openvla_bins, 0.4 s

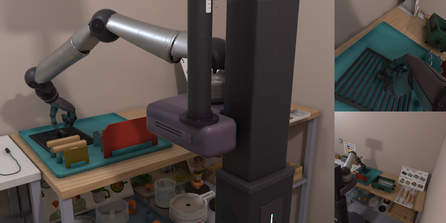R -412 53 1424, -18 91 38, 77 -11 63, 27, tips 15 26 124, 24 67 126, 6 68 125, -10 40 66, -21 39 59. Base. Camera 520, -1 -96 -29

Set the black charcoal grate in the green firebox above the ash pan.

128 130 129 128 128 128 70 128 128 128 128 128 128 128 128 128 128 128 128 128 128 128 128 128 128
